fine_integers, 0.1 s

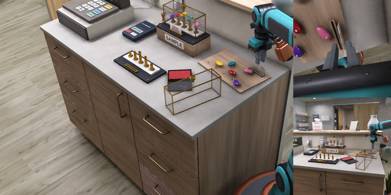R 495 -7 934, 0 0 -100, 30 -95 0, 18. Base. Camera -875 661 1971, 77 -8 -63, -19 -98 -10
49513,-744,93353,31029,4840,41,1795,0,0,0

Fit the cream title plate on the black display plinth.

49500,-743,92021,31032,4839,41,1795,7,18,0
